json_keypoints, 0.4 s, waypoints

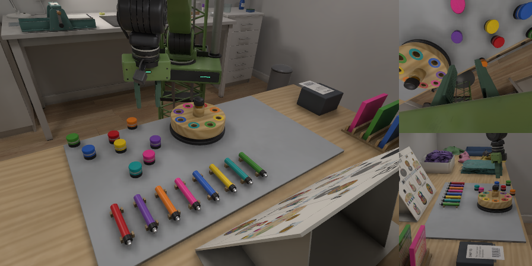R 803 -35 121, -10 -4 -99, 27 -96 1, 39. Base. Camera 1386 93 442, -82 3 -57, -1 100 6
{"arm": {"points": [814.7, -30.4, 240.0, 795.2, -6.7, 120.2, 811.2, -63.8, 121.0]}, "base": [0.0, 0.0, 0.000]}

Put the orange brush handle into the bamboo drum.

{"arm": {"points": [976.6, 30.0, 202.6, 941.5, 42.4, 85.1, 965.7, -8.5, 86.0]}, "base": [0.1, -0.2, 0.000]}
